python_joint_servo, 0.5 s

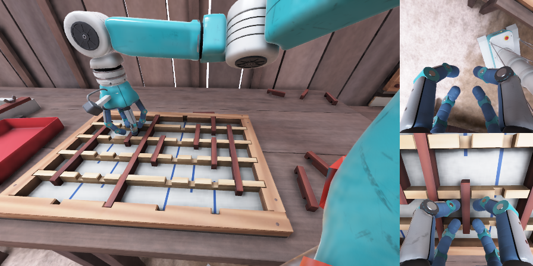R joints 57 26 -52 75 58 -95 53, 510 -146 42, -1 -2 -100, 100 -4 -1, 29, tips 0 -21 123, 21 0 123, 0 22 123, -21 0 123. L joints 81 79 -73 120 -80 85 -7, 389 303 226, -1 0 -100, 41 -91 0, 31, tips 0 22 123, 22 0 123, 0 -22 123, -22 0 123. Torso joints 491. Base. Head -43 38. Camera 140 -59 278, 58 -54 -61, -68 -73 0
right.servo_j([0.991, 0.452, -0.911, 1.316, 1.019, -1.653, 0.924])
right.gripper.move(0.029)
right.move_thumb(0.000, -0.021, 0.123)
right.move_index(0.021, 0.000, 0.123)
right.move_middle(0.000, 0.022, 0.123)
right.move_ring(-0.021, 0.000, 0.123)
left.servo_j([1.406, 1.375, -1.269, 2.098, -1.404, 1.487, -0.130])
left.gripper.move(0.031)
left.move_thumb(0.000, 0.022, 0.123)
left.move_index(0.022, 0.000, 0.123)
left.move_middle(0.000, -0.022, 0.123)
left.move_ring(-0.022, 0.000, 0.123)
torso.move(0.491)
base.move(0.000, 0.000, 0.000)
head.move(-0.752, 0.658)

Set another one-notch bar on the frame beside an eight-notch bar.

right.servo_j([0.959, 0.566, -0.873, 1.451, 1.057, -1.702, 1.053])
right.gripper.move(0.031)
right.move_thumb(0.000, -0.022, 0.123)
right.move_index(0.022, 0.000, 0.123)
right.move_middle(0.000, 0.023, 0.123)
right.move_ring(-0.022, 0.000, 0.123)
left.servo_j([1.407, 1.375, -1.269, 2.099, -1.403, 1.488, -0.128])
left.move_thumb(0.000, 0.023, 0.123)
left.move_index(0.023, 0.000, 0.123)
